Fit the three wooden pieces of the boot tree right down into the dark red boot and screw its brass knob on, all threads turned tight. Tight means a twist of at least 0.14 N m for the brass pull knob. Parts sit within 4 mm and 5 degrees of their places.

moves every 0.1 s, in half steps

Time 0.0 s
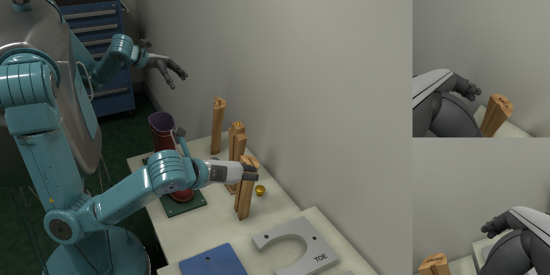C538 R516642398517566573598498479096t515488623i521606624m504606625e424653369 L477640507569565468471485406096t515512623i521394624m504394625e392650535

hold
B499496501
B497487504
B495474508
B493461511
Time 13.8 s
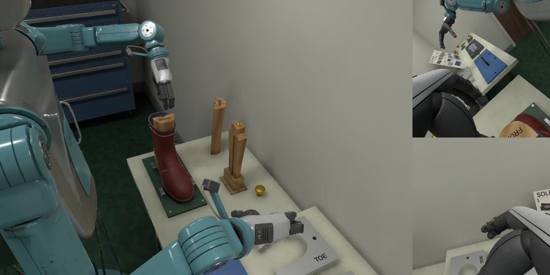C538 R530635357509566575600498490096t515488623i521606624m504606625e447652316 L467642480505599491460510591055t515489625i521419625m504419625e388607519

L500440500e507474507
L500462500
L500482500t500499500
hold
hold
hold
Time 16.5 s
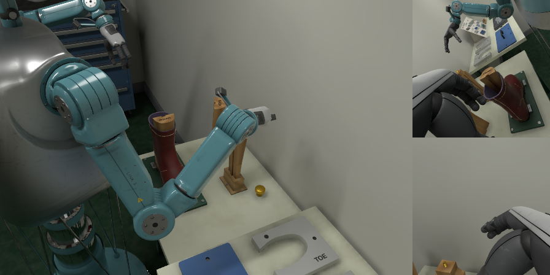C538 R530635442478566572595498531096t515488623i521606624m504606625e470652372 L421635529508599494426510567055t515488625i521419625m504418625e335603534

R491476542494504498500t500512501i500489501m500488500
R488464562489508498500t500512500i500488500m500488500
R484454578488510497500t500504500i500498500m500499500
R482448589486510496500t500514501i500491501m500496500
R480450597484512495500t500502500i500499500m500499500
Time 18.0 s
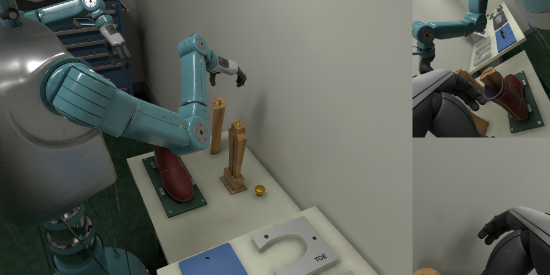C538 R518641506504591541600494502072t515504624i521591625m504591625e489631420 L421635530508599494426510567055t515488625i521419625m504418625e335603534

R485584569485510497500e467480562
R485576562487508498500e458482561
R488564552489508498500e458478556
R492546538494506498500e471478543
R494530524497504501500e484482528
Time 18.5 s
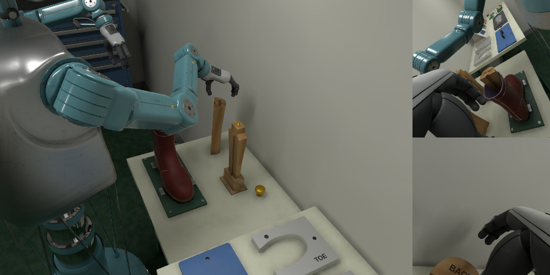C538 R516659521510595530599491494072t515504624i521591625m504591625e480625435 L421635530508599494426510567055t515488625i521419625m504418625e335603534

hold
R501504503500500500500
R500502500
hold
hold
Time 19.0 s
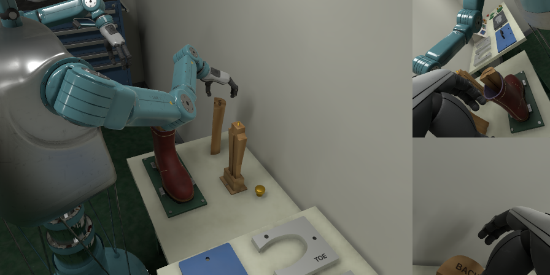C538 R515661522510595529599491494072t515504624i521591625m504591625e479624436 L421635530508599494426510567055t515488625i521419625m504418625e335603534

R500510500
R501522498
R501536498
R501546498t500504500i500497500m500497500e498506496
R500548500t500506500i500494500m500495500e498504499
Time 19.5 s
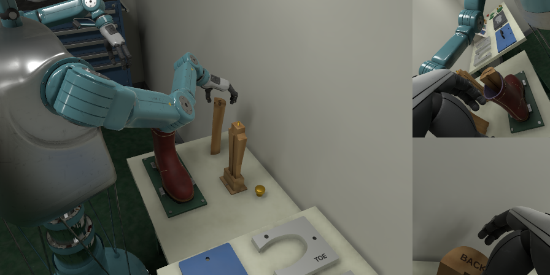C538 R515669522510595529599491494069t515505624i521589625m504589625e478625436 L421635530508599494426510567055t515488625i521419625m504418625e335603534

R501544498t500506500m500495500
R500534500t500506500i500494500m500495500e499498502
R498526499t500505500i500495500m500495500e502494501
R501514498t500504500i500495500m500495500
Rt500504500i500495500m500495500
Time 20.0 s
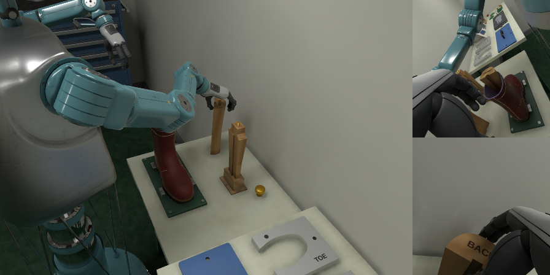C538 R515676522510595529599491494053t515513624i521580625m504581625e478625436 L421635530508599494426510567055t515488625i521419625m504418625e335603534

Rt500504500i500495500m500495500
Rt500504500i500495500m500495500
Rt500504500i500495500m500495500
Rt500504500i500495500m500495500
Ri500495500m500495500
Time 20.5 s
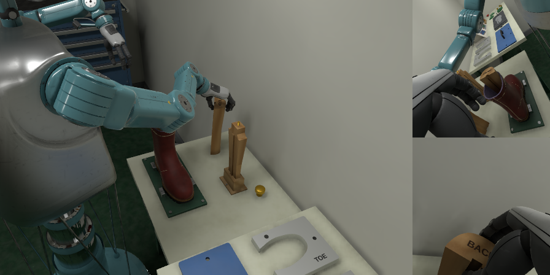C538 R515676521510595529599492494040t515518624i521573625m504574625e478625436 L421635530508599494426510567055t515488625i521419625m504418625e335603534

Rt500499500i500495500m500495500
Ri500501500m500495500
Ri500501500m500495500
Rt500501500i500499500m500499500
Rt501509499i500493499m500498499
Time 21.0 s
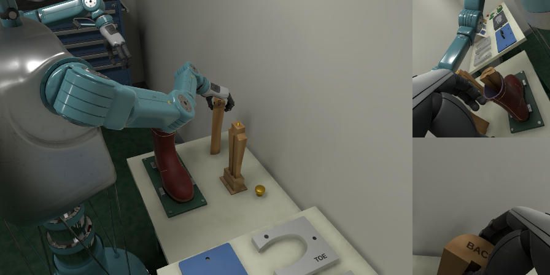C538 R516676521510595529599492494039t515517624i521571625m504569626e478625436 L421635530508599494426510567055t515488625i521419625m504418625e335603534

Rt501514498i500491498m500497498
Ri500492498m500496498
R499492502t501514498i500491498m500495498
R499480502500498500500t501517497i499490498m500494498
R502462501500492500500t502519496i499489497
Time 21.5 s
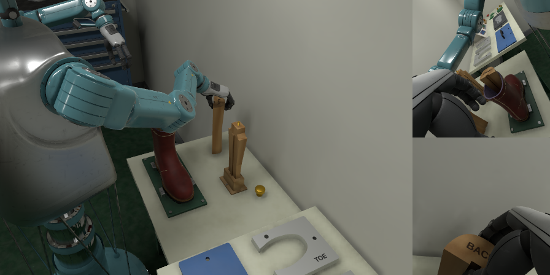C538 R515674522509595529600492495035t514519624i521569625m504569625e479625436 L421635530508599494426510567055t515488625i521419625m504418625e335603534

R503446499500486500500t503521495i499487497m500493498
R501426498500476500500t503524494i500485496m500492497
R501412498500468500500t503525494
R503406499500464500500
R503408499500462500500e549474477
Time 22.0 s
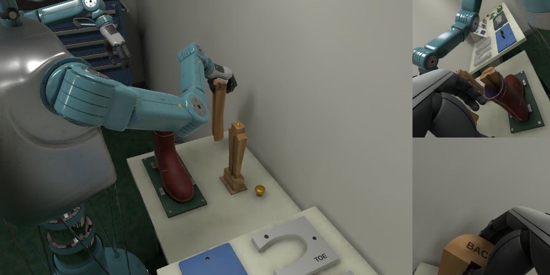C538 R516654522502595530598491520034t514520624i521569625m504568625e488623430 L421635530508599494426510567055t515488625i521419625m504418625e335603534

R502408501500460500500e546466480
R502406501500460500500e541464484
R502406501501462503500e535460490
R503408499499462502500
R503406499500462500500
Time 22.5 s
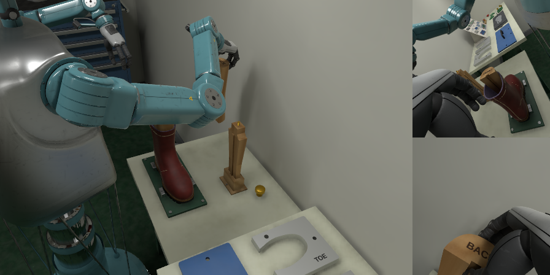C538 R516630522491595529584492553034t514520624i521569625m504568625e498614426 L421635530508599494426510567055t515488625i521419625m504418625e335603534

R502406501500462500500
R502406501500462500500
R500408500500462500500
R497414498502462501500
R492420495500462500500
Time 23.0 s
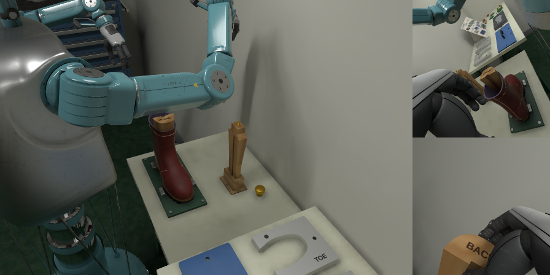C538 R515607521482595525561491578034t514520624i521569625m504568625e503601427 L421635530508599494426510567055t515488625i521419625m504418625e335603534

R479432491500462500500
R467446488500462500500
R454466482499462502500
R443478477499462502500
R433492470500462500500
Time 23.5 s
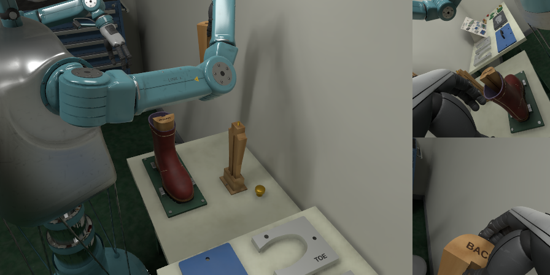C538 R505597518475595517534492594034t514520624i521569625m504568625e504595428 L421635530508599494426510567055t515488625i521419625m504418625e335603534

R425502468500462500500e504518486
R419508466499462502500
R419508466499462502500
R417510467499462502500
R417510467500462500500
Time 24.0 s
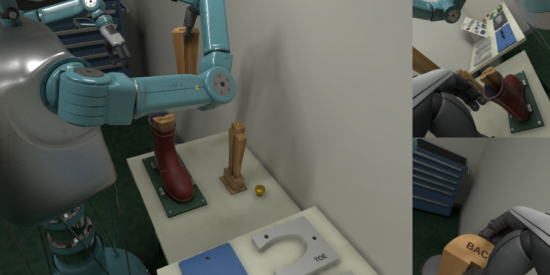C538 R482599508471595507497491600034t514520624i521569625m504568625e504601426 L421635530508599494426510567055t515488625i521419625m504418625e335603534

R417510467500460500500
R418510465499462502500
R423508468499464502500
R428508472497466501500
R445504478500474500500
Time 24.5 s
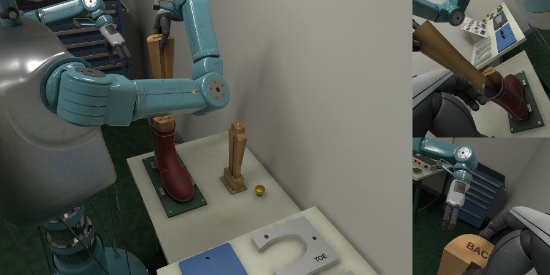C538 R464602500470595498468492594034t514520624i521569625m504568625e501606427 L421635530508599494426510567055t515488625i521419625m504418625e335603534

R464502486500484500500
R484500492499492502500
R495500497
Rt504525493i499484495m501493498
hold
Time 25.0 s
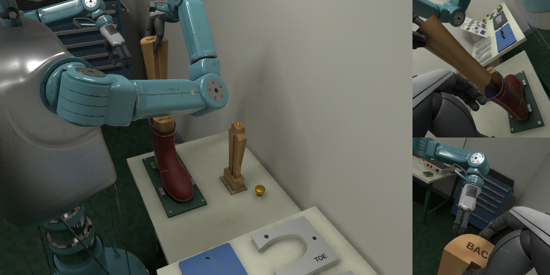C538 R459602498469595496460492591034t515520624i521569625m504569625e499607428 L421635530508599494426510567055t515488625i521419625m504418625e335603534

hold
R501508503497500498500
R499522504493500496500
R499540504492500497500
R498556503
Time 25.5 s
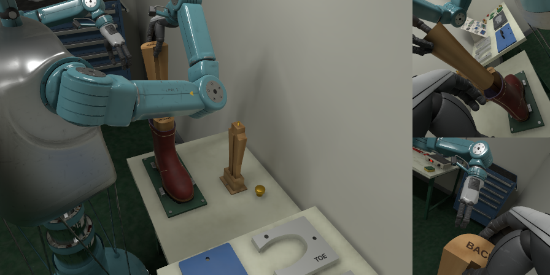C538 R459609499471595492460496592034t515520624i521569625m504569625e499609428 L421635530508599494426510567055t515488625i521419625m504418625e335603534

R500572500
R500584500
R500590500
R500590500
R500586500
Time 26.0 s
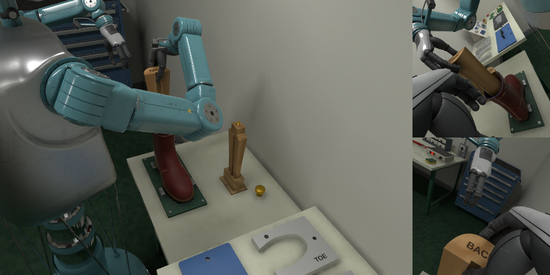C538 R459629499471595492460496592034t515520624i521569625m504569625e497621421 L421635530508599494426510567055t515488625i521419625m504418625e335603534

R500582500
R500578500
R500574500
R500570500
R500570500
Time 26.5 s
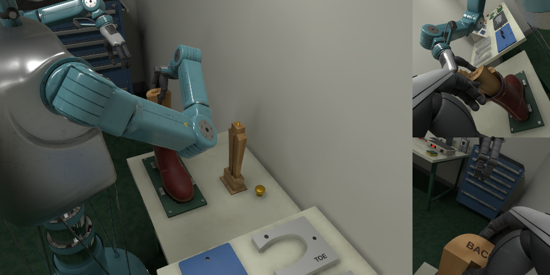C538 R459650499471595492460496592034t515520624i521569625m504569625e493630415 L421635530508599494426510567055t515488625i521419625m504418625e335603534

R500566500
R500560500
R500548500
R500536500
R500526500
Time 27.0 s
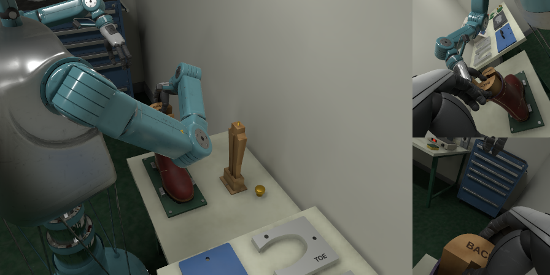C538 R459665499471595492460496592034t515520624i521569625m504569625e490635412 L421635530508599494426510567055t515488625i521419625m504418625e335603534

R500520500
R500510500
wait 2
R500504500t502519496i499488497m500495499
Rt500506499i500496499m500498500
Rt500499500i500501500m500501500
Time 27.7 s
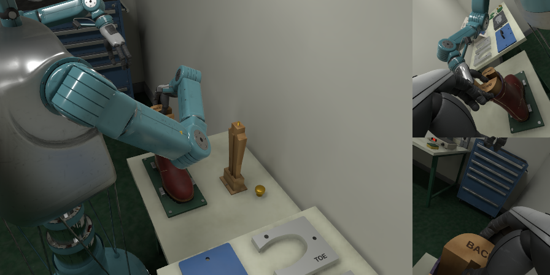C538 R459667499471595492460496592035t516519624i521570625m504569625e489636412 L421635529508599494426510567055t515488625i521419625m504418625e335603534

Rt500499500i500501500
Rt500499500i500502500m500502500
Rt500499500i500502500m500503500
Rt500496500i500506500m500509500
Rt500492500i500510500m500514501
Rt500492500m500516501
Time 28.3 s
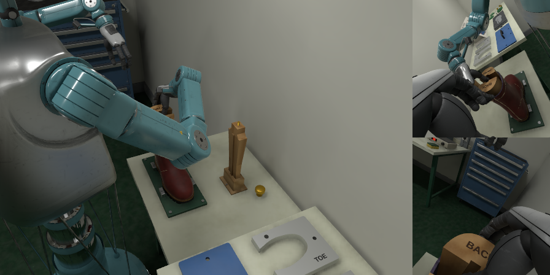C538 R459668499471595492460496592052t516512624i521578625m505579625e489636412 L421635530508599494426510567055t515488625i521419625m504418625e335603534

R500502500t500496500m500509500
Rt500501500m500501500
Rm500497500
R500498500
R500488500
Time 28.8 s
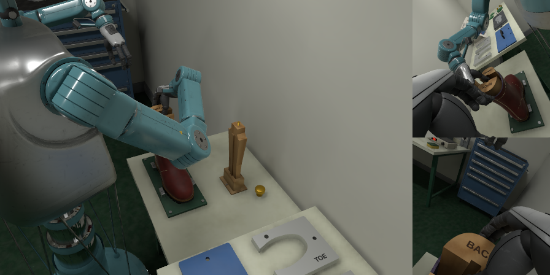C538 R459667499471595492460496592055t516511624i521581625m505583625e489636412 L421635530508599494426510567055t515488625i521419625m504418625e335603534

R500474500
R500450500
R500430500
R500416500
R500410500
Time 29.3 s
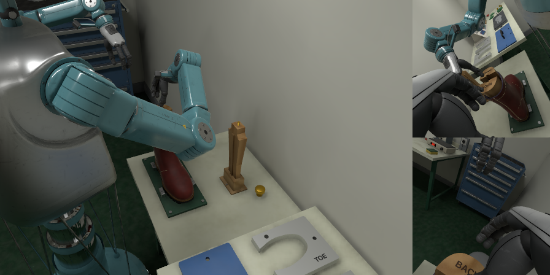C538 R459651499471595492460496592055t516512624i521581625m505582625e492632414 L421635530508599494426510567055t515488625i521419625m504418625e335603534

R500410500
R500418500
R500440500
R500462500
R500484500
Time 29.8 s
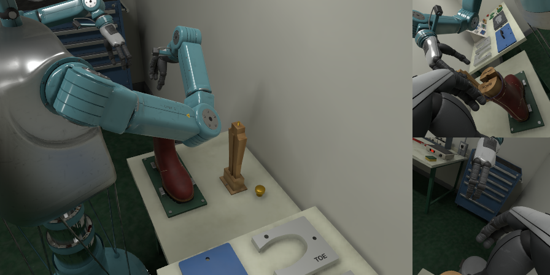C538 R459635499471595492460496592055t516512624i521581625m505582625e496624419 L421635530508599494426510567055t515488625i521419625m504418625e335603534

hold
R500500500
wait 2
B499498495
B497492481
B495484463
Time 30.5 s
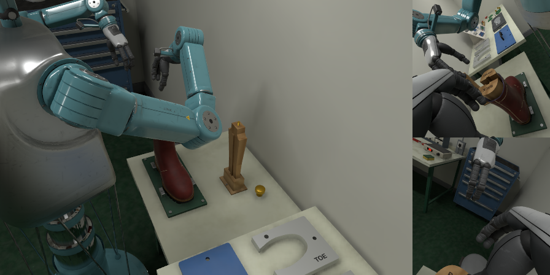C538 R463635495471595492464496593055t516512624i521581625m505582625e496624416 L426635527508599493429510570055t515488625i521419625m504418625e338603534

B493478449
B492476446
B493479452
B495486467
B498494486
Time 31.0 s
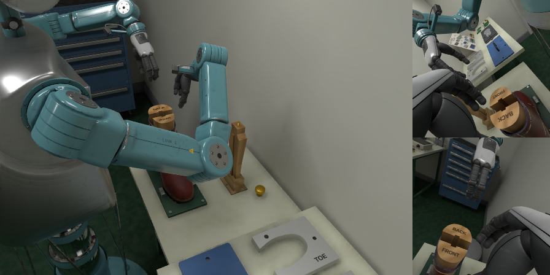C538 R481635471470595498480496598055t516512624i521581625m505582625e500624387 L450635508506600493442510581055t515488625i521419625m504418625e365603531

hold
R497500505498500499500
R499500502
hold
hold
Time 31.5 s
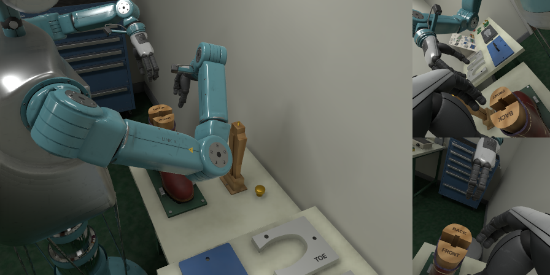C538 R480635472470595497480496598055t516512624i521581625m505582625e500624387 L449635509507599492441510580055t515488625i521419625m504418625e365603531

hold
hold
R507500490501502498500 L510500499500496500500t500501500i500499500m500499500
R514500478502506497500 L524502499500492500500
R530500458503514495500 L549504501499484502500
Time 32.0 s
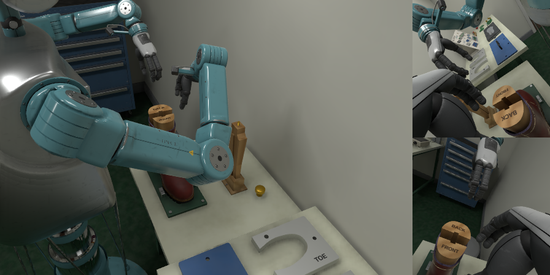C538 R482635469472596499483496598055t516512624i521581625m505582625e501624384 L453635509507599492438510578056t515488625i521418625m504418625e367604531

R544500440505520492500 L571506501501476503500
R558500423508524488500 L590508502501468503500
R564500413509526487500 L600510501502464501500
R568500408509528487500 L604510502502462501500
R566500407510528488500 L606510503502462501500
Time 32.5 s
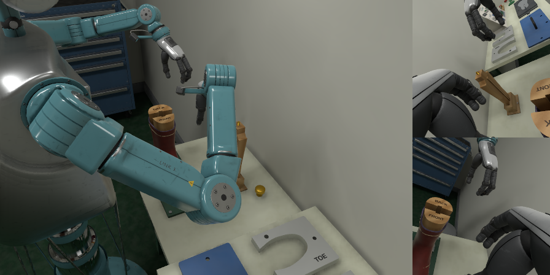C538 R496635450482598511503490599055t516512624i521581625m505582625e503626359 L474638510506600494420508559056t515489624i521418625m504417625e384606529

R565500409509528487500 L608510504501462503500
R565500409509528487500 L609510502501462503500
R567500410509528487500 L607510501503460502500
R567500410509530487500e464470388 L600510497503460502500
R565502409509530487500e457464395 L594510488502462501500
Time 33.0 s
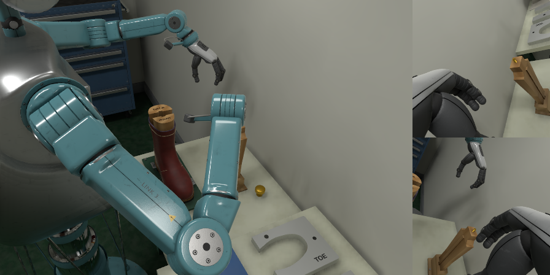C538 R516635424500597523529478593055t516512624i521581625m505582625e497621328 L504640509504600497403504525056t515489624i521418625m504417625e407604520

R564502410508528488500e453458400 L587512476502462501500
R558500419508524488500e453460419 L577514462502462501500
R549500432507522490500 L566512450502462501500
R535502451503516492500 L553516437502462501500
R523502469503510495500 L545516424502460501500e547494450
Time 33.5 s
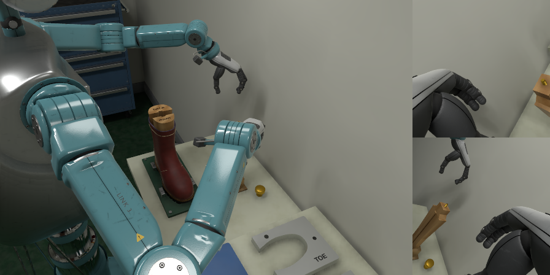C538 R529635407513595527543470585055t516512624i521581625m505582625e485614309 L522644497502600498400502491056t515489624i521418625m504417625e424602507

R512502486501506498500 L537518412501460503500
R503502495 L529516404501462503500
L522516409501466503500e543490438
L517514423502472501500e539478444
L512508446502480501500e529478457
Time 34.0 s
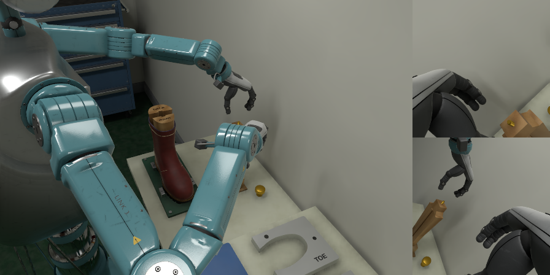C538 R530635406514595527545469584055t516512624i521581625m505582625e484615309 L528648475500600500407500462056t515489624i521418625m504417625e435599492

L509506465500486500500e518486469
L504502483
hold
hold
hold
hold
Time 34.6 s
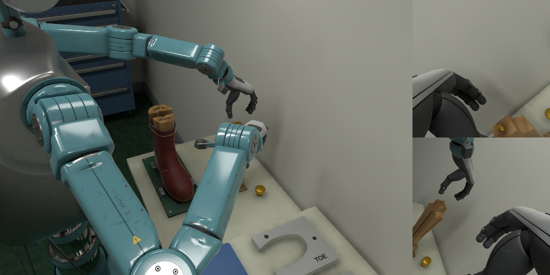C538 R530635406514595527545469584055t516512624i521581625m505582625e484615309 L529649472500600500409500458056t515489624i521418625m504417625e437597488

L499512502
L498526503t500497500i500503500m500503500
L497544505t500495500i500505500m500505500
L497556505i500505500
L496558502t500496500i500505500m500505500
